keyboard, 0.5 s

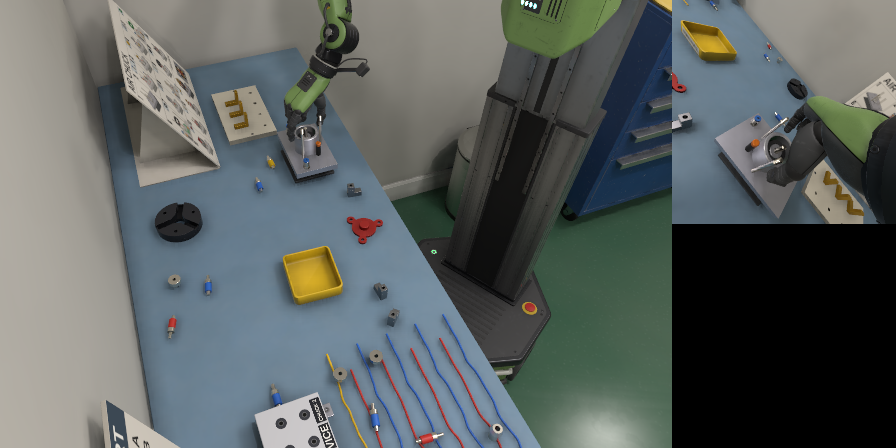R -66 820 1003, -4 100 6, -76 1 -65, 45, tips 15 5 124, 15 88 126, 6 43 73, -10 41 65. Base. Camera 927, 0 76 66, 100 -1 0

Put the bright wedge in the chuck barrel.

> r20 s1 x1 ring 0 0 1
